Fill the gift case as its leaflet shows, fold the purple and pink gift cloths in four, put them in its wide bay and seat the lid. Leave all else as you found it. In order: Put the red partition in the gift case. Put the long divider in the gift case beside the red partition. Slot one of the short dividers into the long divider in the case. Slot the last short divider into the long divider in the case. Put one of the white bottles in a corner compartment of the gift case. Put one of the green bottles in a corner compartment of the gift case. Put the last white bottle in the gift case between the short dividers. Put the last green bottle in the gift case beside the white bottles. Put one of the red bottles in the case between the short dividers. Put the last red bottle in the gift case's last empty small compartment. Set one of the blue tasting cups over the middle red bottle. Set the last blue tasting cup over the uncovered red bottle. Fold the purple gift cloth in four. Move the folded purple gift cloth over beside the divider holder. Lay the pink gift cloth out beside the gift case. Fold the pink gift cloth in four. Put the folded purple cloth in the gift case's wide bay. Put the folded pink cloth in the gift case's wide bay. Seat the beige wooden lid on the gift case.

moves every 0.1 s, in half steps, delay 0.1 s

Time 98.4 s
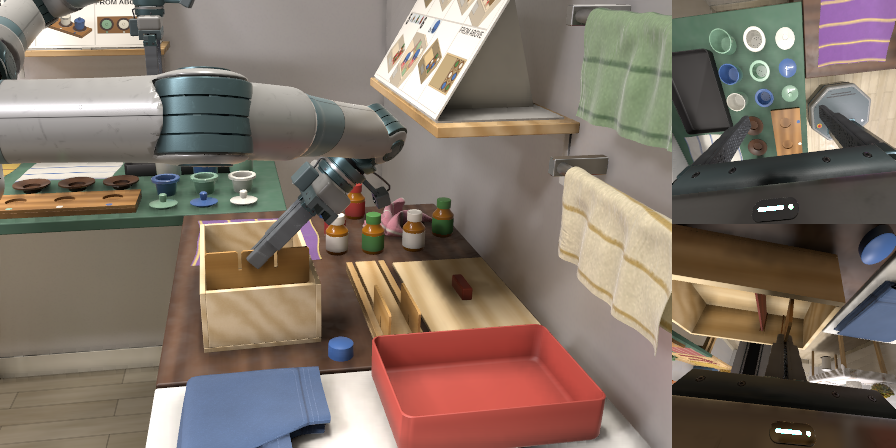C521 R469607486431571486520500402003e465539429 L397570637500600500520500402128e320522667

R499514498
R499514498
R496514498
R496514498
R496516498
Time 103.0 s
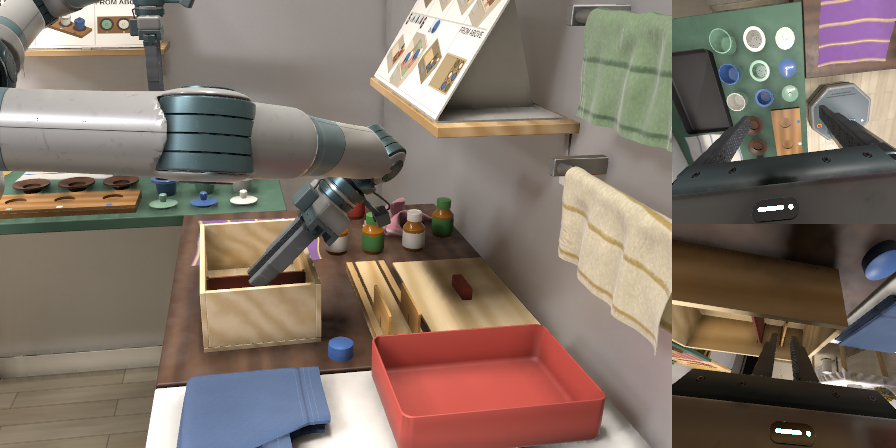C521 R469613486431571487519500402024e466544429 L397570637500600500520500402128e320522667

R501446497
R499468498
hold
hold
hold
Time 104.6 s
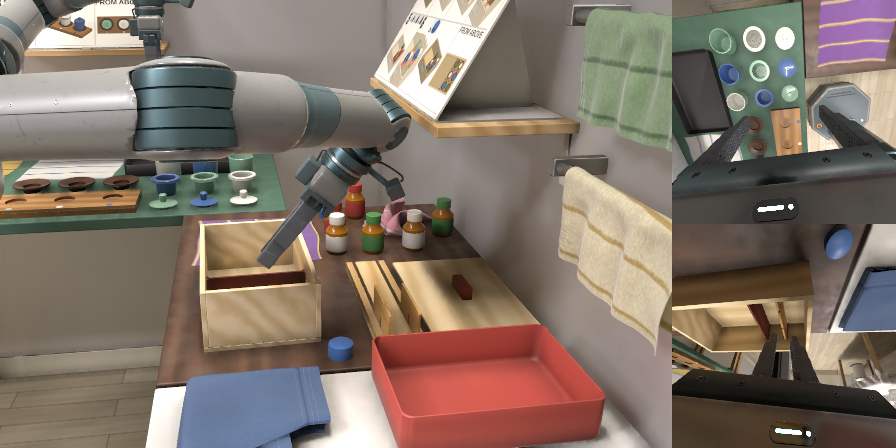C521 R475605484439579502491496401024e463535419 L397570637500600500520500402128e320522667

R523496488497540481500e483478451
R525496487497538481500e481478451
R526498486497540481500
R526496486495540482500
R525498487495540482500
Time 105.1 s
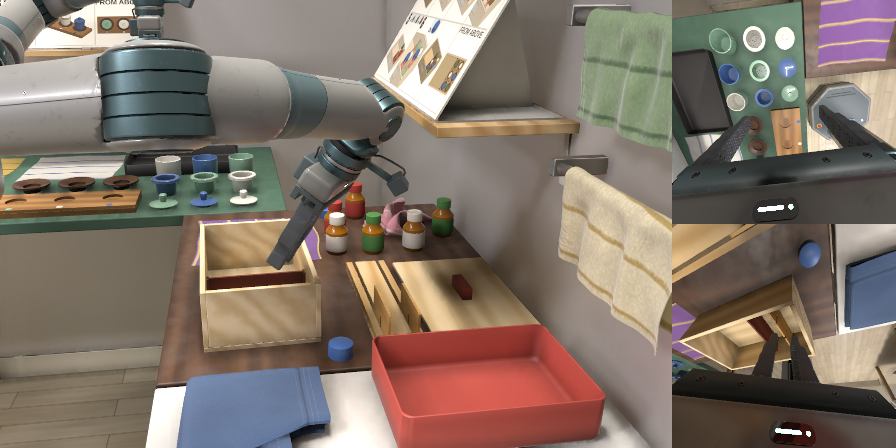C521 R480604482452587515464496407024e459530408 L397570637500600500520500402128e320522667

R526496486495540482500
R528498487495538482500
R531498485494538483500
R535500488489538483500
R538502485486538485500
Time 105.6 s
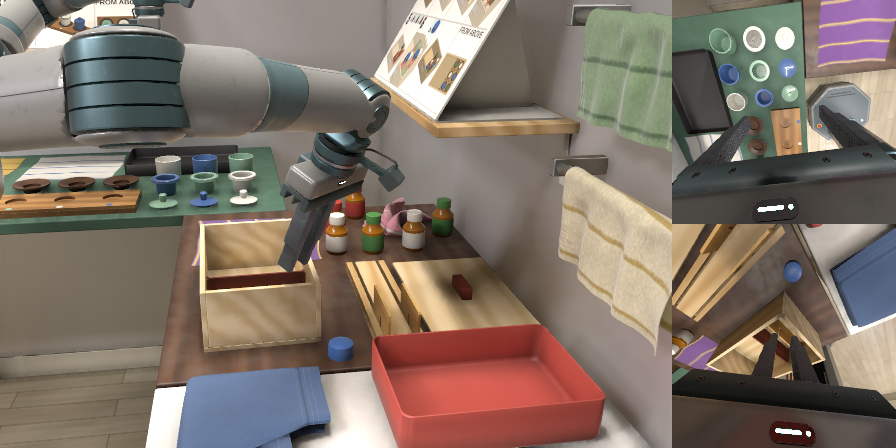C521 R486604480468592522440498420024e455527400 L397570637500600500520500402128e320522667

R541504486484538486500
R543504485483538487500
R544504487482538486500e503472519
R544506487482538486500e505474523
R545504486482536486500e505472527
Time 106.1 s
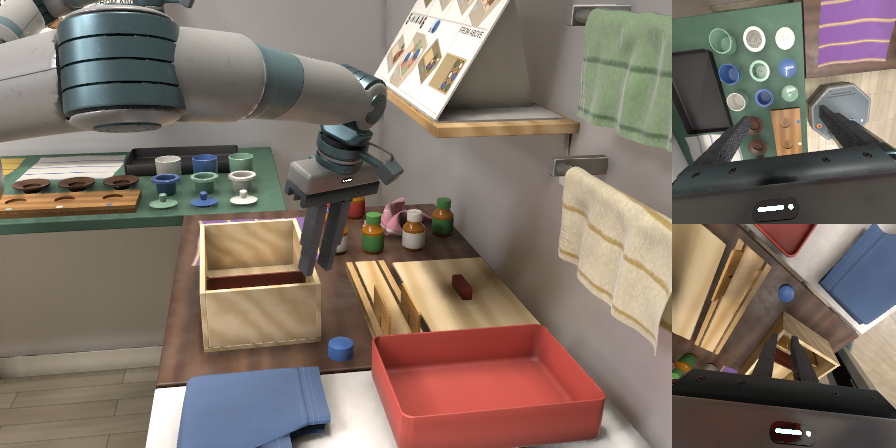C521 R494606477482597517421496439024e454523400 L397570637500600500520500402128e320522667

R543506485483536487500
R544504484481536488500
R544504484482538486500
R545506486483536487500
R546508487483534487500
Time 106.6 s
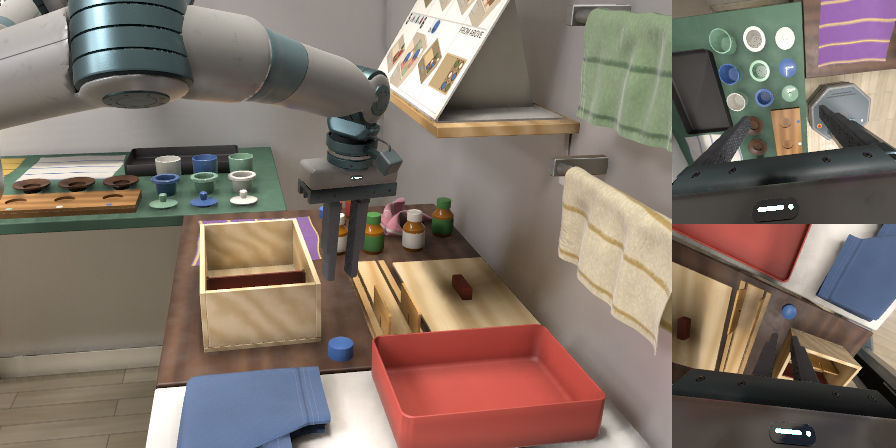C521 R503607474493599508408497461024e455518405 L397570637500600500520500402128e320522667

R553514490485530491500
R558522494489526493500
R560532498494520494500
R557538500498516497500
R543540501499510498500
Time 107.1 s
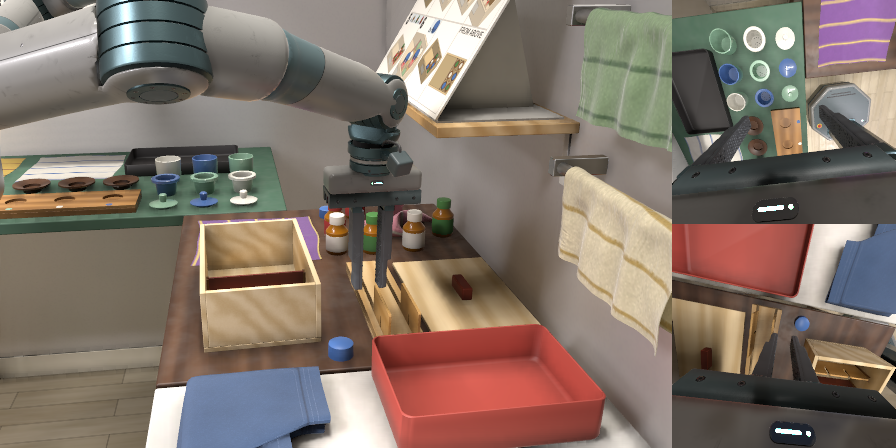C521 R514611473499600500402499479024e458518413 L397570637500600500520500402128e320522667

R529536501
R514528500
R507518500501502497500
R502510499
hold
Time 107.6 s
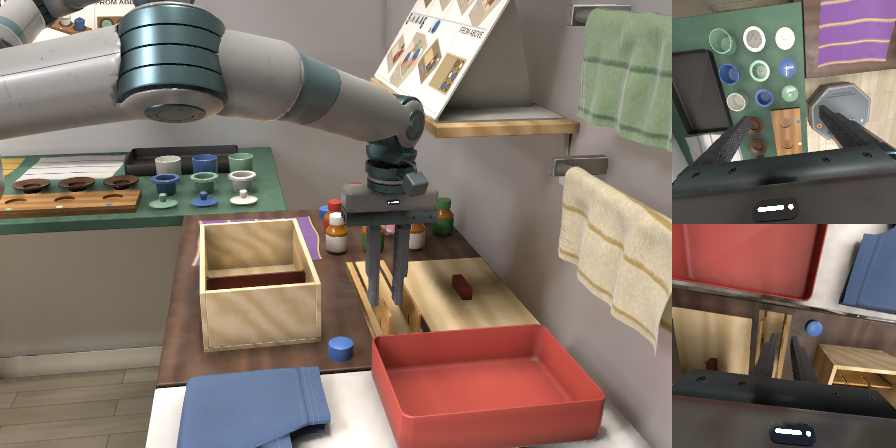C521 R519617474499600500401499483024e461524418 L397570637500600500520500402128e320522667

R499500498500500500500
hold
R499498498
hold
hold
R498502497
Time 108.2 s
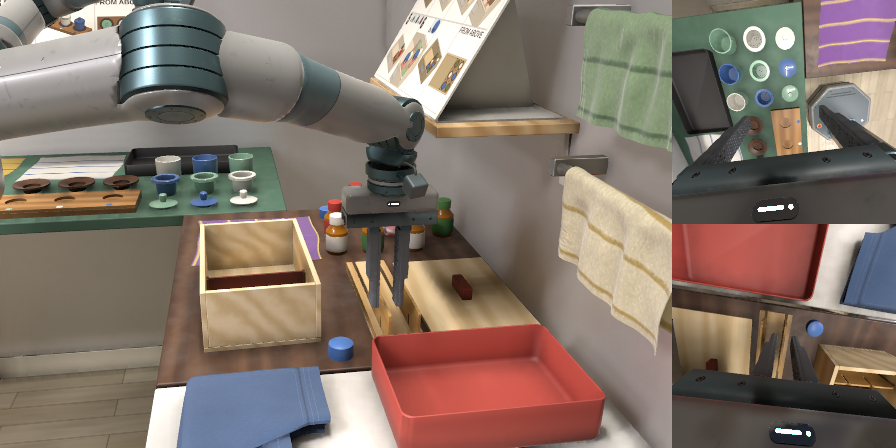C521 R520618474499600499401499483024e461524418 L397570637500600500520500402128e320522667

R498506497e502502506
R498516497e502504506
R499524498502500499495
R499528498
R499530498502500499490
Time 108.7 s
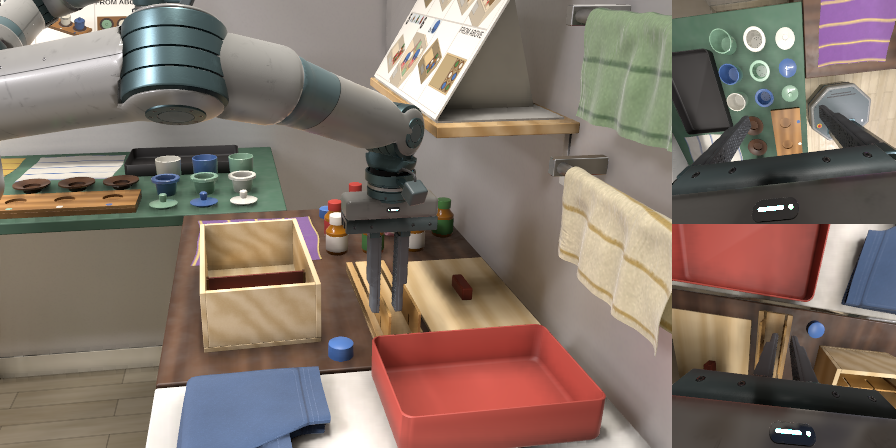C521 R519620474500600500401500483019e461524418 L397570637500600500520500402128e320522667

R498524497
R498518497
hold
hold
R499500498
